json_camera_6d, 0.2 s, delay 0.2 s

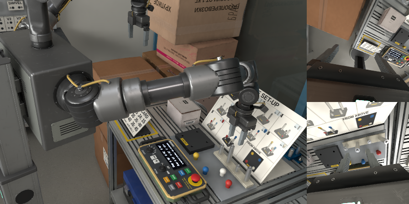R 326 141 1150, -6 85 53, 43 50 -75, 47. L -73 -297 1378, -6 84 53, 61 45 -65, 110. Base. Camera 862, 6 -85 -53
{"right": {"position": [0.326, 0.141, 1.150], "rotation": [0.900, -0.181, 0.397, 0.432, 0.503, -0.749], "gripper": 0.047}, "left": {"position": [-0.073, -0.297, 1.378], "rotation": [0.792, -0.283, 0.541, 0.607, 0.454, -0.652], "gripper": 0.110}, "base": [0.000, 0.000, 0.000]}

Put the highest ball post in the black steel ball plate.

{"right": {"position": [0.327, 0.142, 1.151], "rotation": [0.900, -0.186, 0.393, 0.431, 0.500, -0.751], "gripper": 0.036}, "left": {"position": [-0.073, -0.297, 1.377], "rotation": [0.793, -0.282, 0.541, 0.607, 0.454, -0.653], "gripper": 0.110}, "base": [0.000, 0.000, 0.001]}
